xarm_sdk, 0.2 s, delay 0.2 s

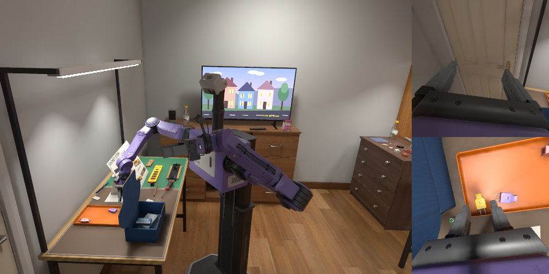R 488 -289 867, 15 23 -96, 84 -54 0, 42. L 497 325 1385, 98 -19 -7, -20 -93 -30, 94. Base. Camera 790 1010 1687, -52 -79 -32, -84 55 2
right.set_servo_cartesian([487.6, -288.9, 866.7, -179.9, -16.0, 57.2])
right.set_gripper_position(380)
left.set_servo_cartesian([497.3, 325.0, 1384.9, -103.0, -71.8, -88.7])
left.set_gripper_position(850)
base.move(0.0, 0.0, 0.0)

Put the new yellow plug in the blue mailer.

right.set_servo_cartesian([486.4, -288.7, 862.4, -179.9, -16.0, 57.9])
left.set_servo_cartesian([497.0, 325.4, 1384.9, -102.8, -71.8, -88.9])
base.move(-0.2, 0.0, 0.0)
